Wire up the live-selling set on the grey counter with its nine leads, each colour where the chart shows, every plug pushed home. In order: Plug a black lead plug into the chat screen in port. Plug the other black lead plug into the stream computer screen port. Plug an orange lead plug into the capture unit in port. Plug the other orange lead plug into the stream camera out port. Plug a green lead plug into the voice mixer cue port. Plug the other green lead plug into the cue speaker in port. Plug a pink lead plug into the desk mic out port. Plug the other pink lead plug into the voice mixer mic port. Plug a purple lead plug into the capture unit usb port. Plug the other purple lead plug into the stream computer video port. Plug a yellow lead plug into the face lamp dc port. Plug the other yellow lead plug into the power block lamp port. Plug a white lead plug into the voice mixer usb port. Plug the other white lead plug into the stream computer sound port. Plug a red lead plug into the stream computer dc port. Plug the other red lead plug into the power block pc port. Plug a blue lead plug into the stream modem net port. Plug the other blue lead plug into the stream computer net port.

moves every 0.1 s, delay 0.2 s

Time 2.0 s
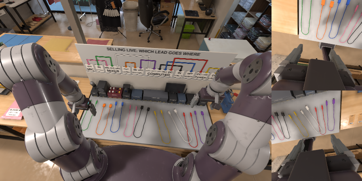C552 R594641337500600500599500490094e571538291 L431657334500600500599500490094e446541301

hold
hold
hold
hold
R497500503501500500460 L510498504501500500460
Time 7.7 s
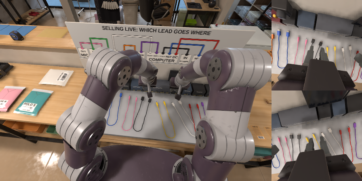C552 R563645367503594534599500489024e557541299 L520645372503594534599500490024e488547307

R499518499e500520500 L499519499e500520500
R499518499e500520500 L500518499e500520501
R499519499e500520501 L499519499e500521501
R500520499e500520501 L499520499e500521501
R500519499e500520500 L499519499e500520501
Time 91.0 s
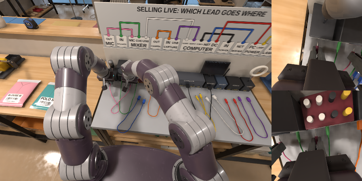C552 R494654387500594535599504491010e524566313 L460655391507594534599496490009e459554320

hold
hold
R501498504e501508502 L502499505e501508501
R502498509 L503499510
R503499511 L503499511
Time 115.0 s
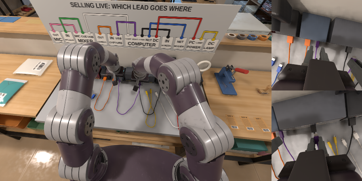C552 R509646382503594535600501490016e532556307 L474644390503594534600500490026e467550316

R479511510 L487501471
R490515510 L495500485
R498511508e498510506 L500500494e500496501
R500504504
hold
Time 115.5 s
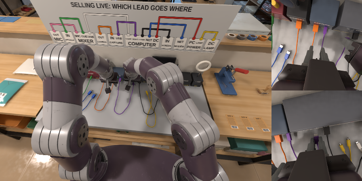C552 R500652387504594534600499491016e526564313 L468643377503594534600500490026e464543305

R500500498 L500499498
hold
hold
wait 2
R502499499
hold
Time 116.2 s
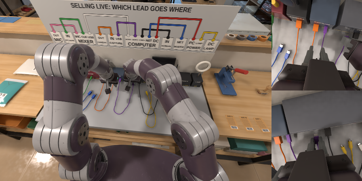C552 R499653387503594535600500491016e525566313 L468644376503594534600500490026e463543305

R502499499
hold
hold
hold
R501499505
R501499510
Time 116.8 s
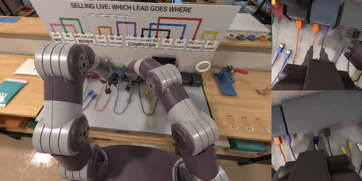C552 R500653387503594535600500491016e526566313 L468644376503594534600500490026e463543305

R502499511
R502499509
R501499506
hold
hold
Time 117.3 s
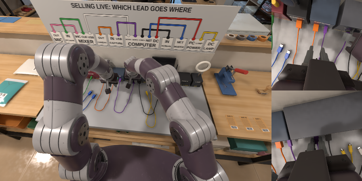C552 R500653392503594534600500491016e526569316 L468644377503594534600500491026e464543306

hold
R502499504
R502499506
R502499508
R502499507
R502499507
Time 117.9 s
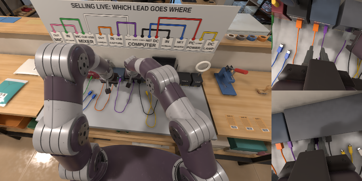C552 R500653393503594533600500491016e526570317 L468644377503594534600500490026e464543306

R502499506 L501500500
R502499502
R501499499
R501499498
hold
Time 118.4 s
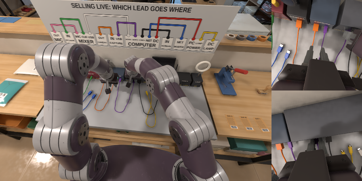C552 R500653393503594534600500491016e526570318 L468644377503594534600500490026e464543306

hold
R501499498500500500515
hold
hold
hold
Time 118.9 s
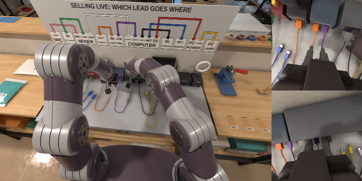C552 R500653392503594534600500491031e526569316 L468644376503594534600500490026e463543305

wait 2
R501489497
R501480494 L502499498500500500495
R505475489 L507499495
R512476485500499500490 L514499491
R522486483500497500500 L525498486
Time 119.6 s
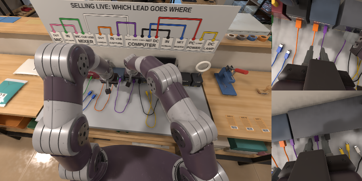C552 R500648391503594535600500491031e526567315 L468644376503594534600500491026e464543305

R531498482500495500500 L534499480
R536504481499495500500 L540499477
R538505480499495500500 L542500476
R537505480500495500500 L542499476
R535504482500495500500 L540500476
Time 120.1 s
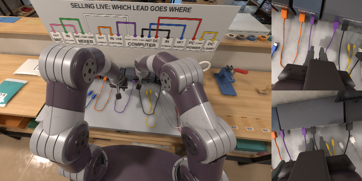C552 R514644382500594535600500498021e534555307 L484644367502594534600501491021e469541300

R527503486 L531500481
R518503490499498500500 L520500487
R509502494 L511500493
R504500497 L505500496
hold
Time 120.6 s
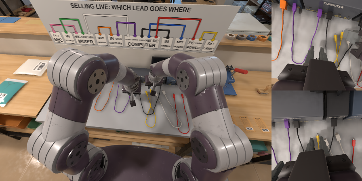C552 R528647375497594535600501505021e543550303 L500644359502594534600501491021e475541295

hold
hold
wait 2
R499499499
hold
hold
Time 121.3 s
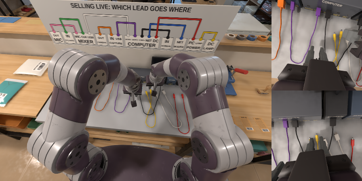C552 R529647375498594534600500505021e543550302 L501644358503594534600500491021e476541295

hold
R499506498500503500500
R499513496500505500500
R499519496500505500500
R500521498501503500500
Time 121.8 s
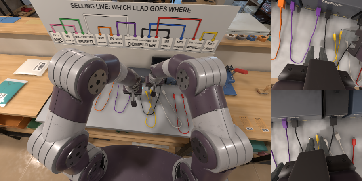C552 R528649374499594534600500502021e543550303 L501644358503594534600500491021e476541295

R500519498
R500513499
R500505499
hold
hold
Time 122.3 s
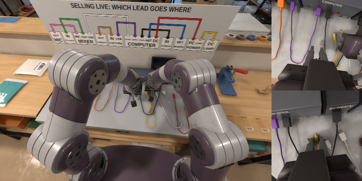C552 R528658374500594535600500499021e541555306 L501644358503594534600500491021e476541295

R500499499500500500479
hold
hold
hold
hold
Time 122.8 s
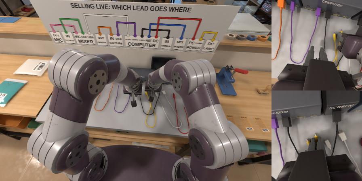C552 R528658374500594535600500499010e541555306 L501644358503594534600500491021e476541295

hold
R502490499 L498499500
R505479498 L497499500
R508470496 L497499501500499500500
R512468493500501500500 L500500502500498500500
R521477486 L509501507500495500500
R529489479499502499500 L519502512500492500500
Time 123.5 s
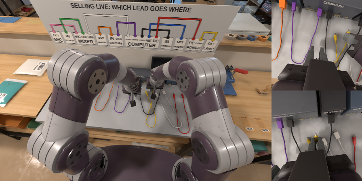C552 R531649373500594535600501499010e543551303 L500644359503594534600500492021e476541295

R535495473499503499500 L526504516500490500500
R537497470499503500500 L530504517500490500500
R535497470500503500500 L532504517500490500500
R532497472500503499500 L531503516501490500500
R523498478499503499500 L525502512501492500500
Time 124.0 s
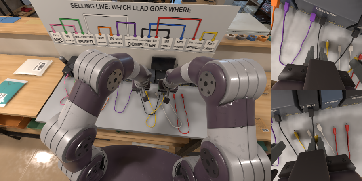C552 R547644361501594535600501495010e551543292 L511646367497594533600501507021e483546302

R513499485 L519501507501495499500
R506499491 L511501503
R503499495 L504500501500499499500
hold
hold
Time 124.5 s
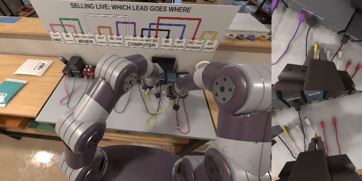C552 R556644352503594534600500492010e554540284 L522647372493594533598501518021e492553307

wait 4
L499499499
hold
hold
L498507499501498500500
L498515499501496500500
L498520499500497500500
L499520499500498500500
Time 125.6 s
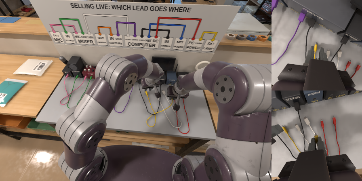C552 R557644352503594534600500492010e555540284 L522649372493594533598500519021e492553308

L499516499
L499511499
L499505499
hold
hold
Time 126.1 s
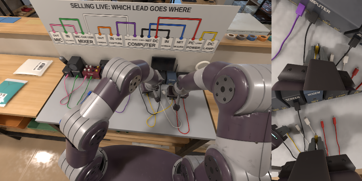C552 R557644352503594534600500492010e555540284 L521658372492594533597500523021e495558310

L500499499500500500479
hold
hold
hold
hold
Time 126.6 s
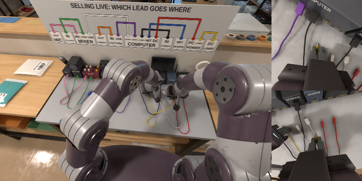C552 R557644352503594534600500492010e555540284 L521659372492594533597500523011e495558311

hold
L499486499
R499496500501500500500 L499472499
R500485501503499500500 L499459497502502501500
R500472503504499500500 L499450494504505501500
R500461505505500499500 L499445491506508501500
R501454507507501499500 L499444490507511501500
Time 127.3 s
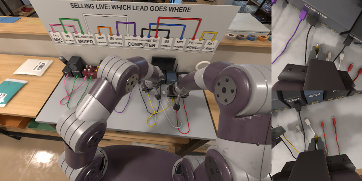C552 R557641352503593536600500492010e555539282 L521648371492593535598500522010e492553307

R501450509508501499500 L499444490507512501500
R501449509508500499500 L499445490507511501500
R501451509507500499500 L500447490507511501500
R501455508507501499500 L499450490506510501500
R497467505505501500500 L496462493505507500500
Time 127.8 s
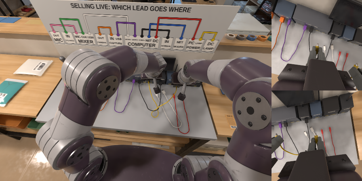C552 R557617357504588547600500492010e554533269 L521619367499588547600500503010e482539291

R494479503503500500500 L494476496503505500500
R495490502 L495489498
L498496499
hold
R500499499
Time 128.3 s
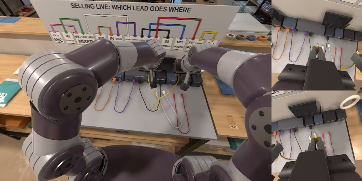C552 R556602360505584554600500491010e554532263 L520603364504584554600501491010e474534283

hold
B500497500
B500488500
B500474500
B500459500
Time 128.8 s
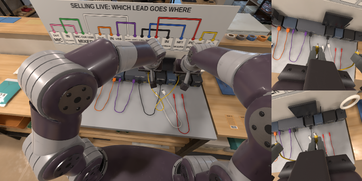C552 R556602360505584554600500491010e555532263 L520602364504584553600501491010e475534282

B500448500
B500442500
B500441500
B500443501
B500449501
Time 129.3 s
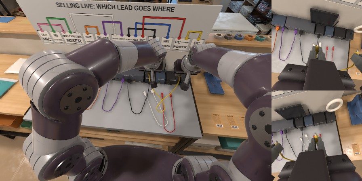C552 R556602360504584554600501491010e554532263 L520602364504584553600501491010e474534282

B500459500
B500473500
B500488500
hold
hold
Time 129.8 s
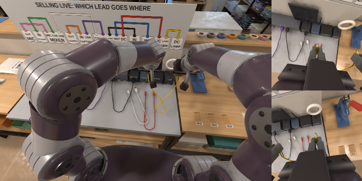C552 R555602360504584554600501491010e552532263 L519602364504584553600501491010e472534282

hold
hold
hold
hold
hold
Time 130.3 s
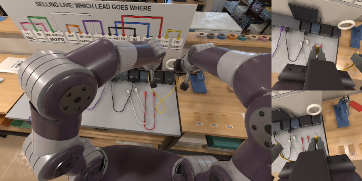C552 R556602360505584554600500491010e554532263 L520602364504584553600501491010e474534282

hold
R499511500498500500500 L500512500498500500500
R500525501496500500500 L500526501496500500500
R501539507495500500500 L500538507495500500500
R501547513494500501500 L501546512494501500500
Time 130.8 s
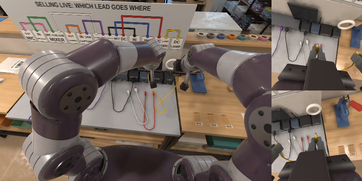C552 R556604360505585553600500491010e554532265 L520604364504585552600501491010e475534283

R502550519493500501500 L502548517493501500500
R503549523494500501500 L502547520493500500500
R503548524494500500500 L501545521494500500500
R502547523494500500500 L502544521495500500500
R501543522495500500500 L501537518495500500500
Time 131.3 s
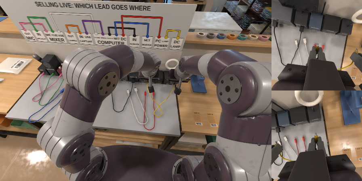C552 R557628367503591542600500491010e555538285 L520628371504591541600500491010e483542297

R502538521497500501500 L501529515496500500500
R502528518 L501516511
R501519513 L501507506
R500510508 L500501502
R500503503
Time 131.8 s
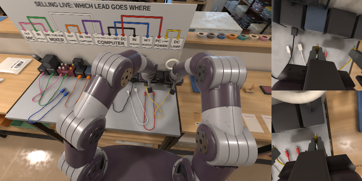C553 R558650379503594534600501491010e556552306 L521646380503594533600500491010e489553311

R500500501 L499499500
hold
hold
hold
R501499504500500499500 L500499499
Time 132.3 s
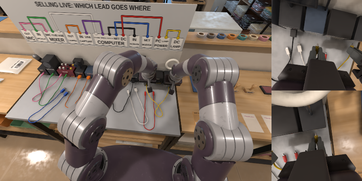C552 R558653382503594535600501491010e556554309 L521647381503594534600500491010e489554312

R502499510
R501499512
R501499510
hold
R500499505
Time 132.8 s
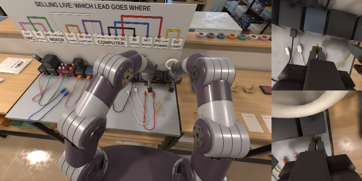C552 R559653385504594534600500491010e556556311 L521647381503594534600500491010e489554312

hold
hold
hold
R500499504
R500499506
